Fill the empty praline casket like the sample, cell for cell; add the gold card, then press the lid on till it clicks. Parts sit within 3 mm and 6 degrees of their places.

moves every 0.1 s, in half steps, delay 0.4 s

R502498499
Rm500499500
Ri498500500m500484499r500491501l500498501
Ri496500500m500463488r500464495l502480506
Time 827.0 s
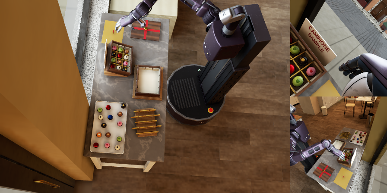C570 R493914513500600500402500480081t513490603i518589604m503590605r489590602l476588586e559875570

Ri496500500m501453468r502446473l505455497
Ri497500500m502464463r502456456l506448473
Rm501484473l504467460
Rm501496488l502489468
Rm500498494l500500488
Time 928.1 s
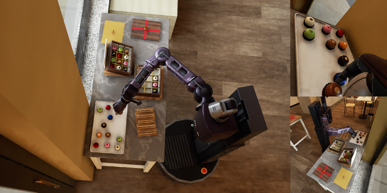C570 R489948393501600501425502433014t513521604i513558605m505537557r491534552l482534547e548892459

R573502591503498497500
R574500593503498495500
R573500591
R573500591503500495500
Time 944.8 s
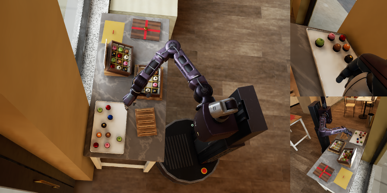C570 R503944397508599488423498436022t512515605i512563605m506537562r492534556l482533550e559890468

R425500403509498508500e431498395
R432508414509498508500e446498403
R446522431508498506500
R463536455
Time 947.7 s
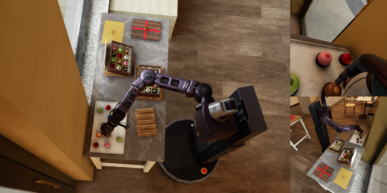C570 R472958360500600500426500433014t513521605i512559606m506537562r492534556l482533550e528899428

Rm500500498r500501498
hold
hold
R502470499
R504442501
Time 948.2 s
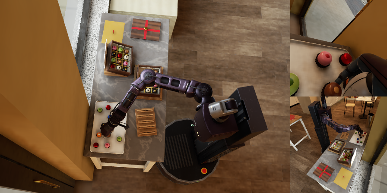C570 R472958359500600500426500433013t513522605i513557605m506537558r492534552l482534547e528899427

R509418508
R519418521
R538440549e525466563
R556470577e540478584
R567492593e557490600
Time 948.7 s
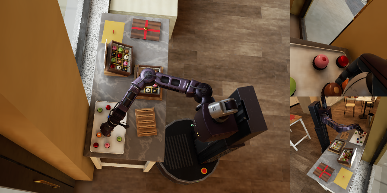C570 R472953359500600500426500433013t512522605i512557605m506537558r492535551l482534546e528897428

R570498596e565492598
R572500595
R572500595
R572500595
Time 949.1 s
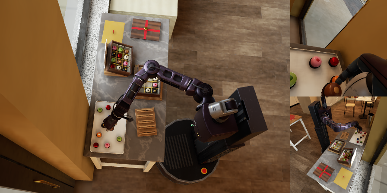C570 R478942368500600500426500433013t512522605i512557605m506537558r492535551l482534546e533890440

R571500598
R572500595
R573502597
R570502596
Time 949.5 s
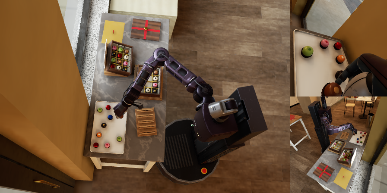C570 R492941387500600500426500433013t512522605i512557605m506537558r492535551l482534546e546889458

R570500596
R570500596
R570500594
R569500596
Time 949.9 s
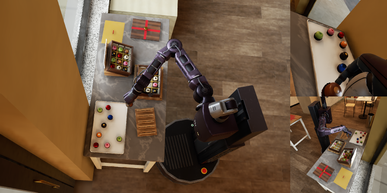C570 R506941406500600500426500433013t512522605i512557605m506537558r492535551l482534546e566889472

R568502594e613496508
R560512582e597500502
R546524562e568502498
R525538536e533500498
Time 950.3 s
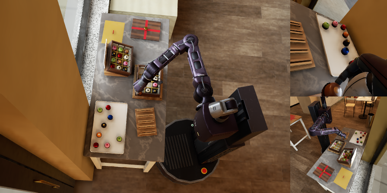C570 R520941425500600500426500433013t512522605i512557605m506537558r492535551l482534546e589887479

R508544514e507502502
R501532502
hold
hold
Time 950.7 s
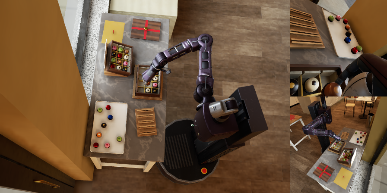C570 R532943441500600500426500433013t512522605i512557605m506537558r492535551l482534546e608887479

hold
hold
hold
R496500495
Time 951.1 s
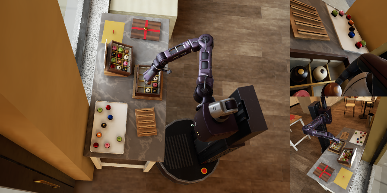C570 R533950443500600500426500433013t512522605i512557605m506537558r492535551l482534546e609887479

hold
hold
hold
R499518498
R498536499
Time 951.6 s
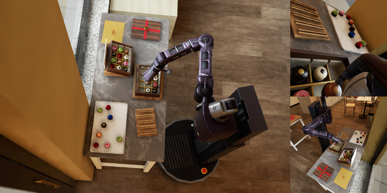C570 R533950443500600500426500433013t512522605i512557605m506537558r492535551l482534546e609887479

R498542499
R499534498t500504499i501496499
R501520496t500501500i500499500
Rt500499500i500501500
